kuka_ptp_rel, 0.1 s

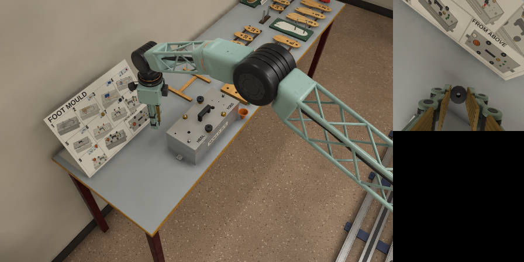R joints 4 70 48 0 61 -34, 1093 -81 113, 1 0 -100, 49 -87 0, 30. Torso joints 204. Base. Camera 428 548 1187, 36 -50 -79, -81 -59 1

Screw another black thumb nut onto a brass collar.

PTP_REL {A1 0.51, A2 -1.65, A3 2.68, A4 0.01, A5 -1.28, A6 -4.70}
GRIP(20.4)
